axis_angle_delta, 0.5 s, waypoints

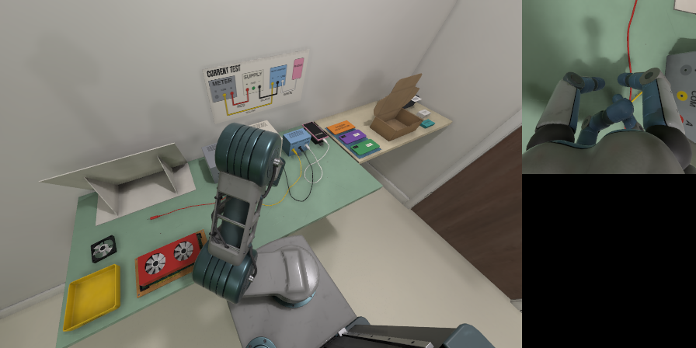R 423 22 28, 31 29 -91, 69 -72 0, 25, tips 0 -23 157, 33 0 158, 0 22 158, 24 0 99. Base. Head -28 51. Camera 7 128 737, 55 -29 -78, -46 -89 0

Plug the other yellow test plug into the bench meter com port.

position: 9.9 -0.4 0.7; rotation: 0.35 -0.53 -0.77 25.2; gripper: 2.5; thumb: 0.0 0.0 0.0; index: 0.0 0.0 0.0; middle: 0.0 0.0 0.0; ring: 0.0 0.0 0.0
head: 0.1 0.0
